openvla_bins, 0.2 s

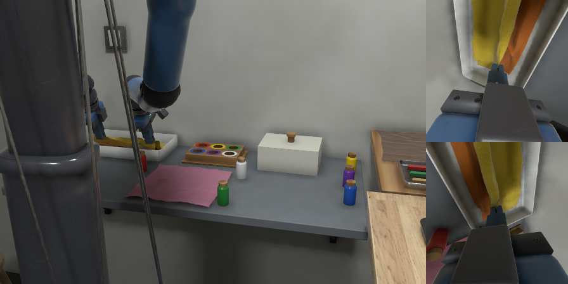R -222 -9 1569, 12 75 65, 25 -66 71, 2. L -408 -24 1621, 12 75 65, -25 66 -71, 2. Base. Camera 1360, -1 -95 -33

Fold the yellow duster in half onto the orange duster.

127 137 125 124 128 129 0 127 137 126 124 128 129 12 128 128 128
